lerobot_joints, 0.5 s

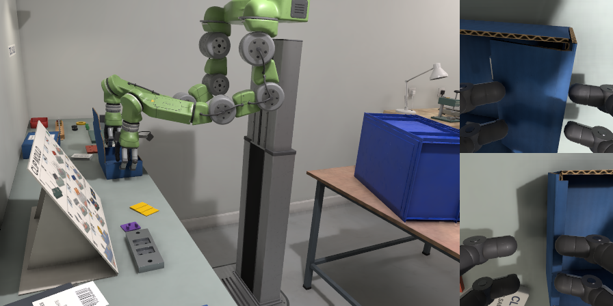R joints -1 -4 51 65 54 -139 -39, 525 -189 58, 5 1 -100, -6 100 1, 29, tips 19 -22 130, 18 23 130, -18 23 130, -18 -22 130. L joints -19 -19 78 40 40 -107 -32, 508 20 41, 15 -16 -98, -6 98 -17, 49, tips 18 32 131, 18 -32 130, -18 -32 131, -18 32 130. Torso joints 822. Base. Camera 683 1350 505, -40 -87 -29, -92 40 5
{"right_j1.pos": -0.8, "right_j2.pos": -4.1, "right_j3.pos": 50.8, "right_j4.pos": 64.7, "right_j5.pos": 54.0, "right_j6.pos": -139.3, "right_j7.pos": -38.9, "right_grip.pos": 23, "right_thumb_x.pos": 18.8, "right_thumb_y.pos": -22.2, "right_thumb_z.pos": 130.3, "right_index_x.pos": 18.4, "right_index_y.pos": 22.7, "right_index_z.pos": 129.8, "right_middle_x.pos": -18.4, "right_middle_y.pos": 22.8, "right_middle_z.pos": 130.4, "right_ring_x.pos": -18.4, "right_ring_y.pos": -22.5, "right_ring_z.pos": 130.5, "left_j1.pos": -19.2, "left_j2.pos": -19.0, "left_j3.pos": 77.9, "left_j4.pos": 40.3, "left_j5.pos": 39.8, "left_j6.pos": -106.7, "left_j7.pos": -32.4, "left_grip.pos": 39, "left_thumb_x.pos": 18.4, "left_thumb_y.pos": 32.4, "left_thumb_z.pos": 130.5, "left_index_x.pos": 18.4, "left_index_y.pos": -32.4, "left_index_z.pos": 130.3, "left_middle_x.pos": -18.4, "left_middle_y.pos": -31.9, "left_middle_z.pos": 130.7, "left_ring_x.pos": -18.4, "left_ring_y.pos": 32.3, "left_ring_z.pos": 130.4, "t1.pos": 822.1, "forward.pos": 0.0, "left.pos": 0.0, "turn_left.pos": 0.0}

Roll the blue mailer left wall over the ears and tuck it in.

{"right_j1.pos": -1.3, "right_j2.pos": -4.2, "right_j3.pos": 49.1, "right_j4.pos": 65.6, "right_j5.pos": 52.0, "right_j6.pos": -137.2, "right_j7.pos": -39.9, "right_grip.pos": 37, "right_thumb_x.pos": 18.7, "right_thumb_y.pos": -22.1, "right_thumb_z.pos": 129.7, "right_index_x.pos": 18.4, "right_index_y.pos": 40.1, "right_index_z.pos": 138.8, "right_middle_x.pos": -18.4, "right_middle_y.pos": 22.9, "right_middle_z.pos": 130.3, "right_ring_x.pos": -18.4, "right_ring_y.pos": -22.2, "right_ring_z.pos": 130.4, "left_j1.pos": -23.4, "left_j2.pos": -13.8, "left_j3.pos": 74.4, "left_j4.pos": 36.0, "left_j5.pos": 31.9, "left_j6.pos": -108.6, "left_j7.pos": -28.5, "left_grip.pos": 31, "left_thumb_x.pos": 18.4, "left_thumb_y.pos": 23.5, "left_thumb_z.pos": 130.6, "left_index_x.pos": 18.4, "left_index_y.pos": -32.0, "left_index_z.pos": 130.9, "left_middle_x.pos": -18.4, "left_middle_y.pos": -23.9, "left_middle_z.pos": 130.8, "left_ring_x.pos": -18.4, "left_ring_y.pos": 24.4, "left_ring_z.pos": 130.4, "t1.pos": 821.3, "forward.pos": 0.0, "left.pos": -0.1, "turn_left.pos": 0.0}
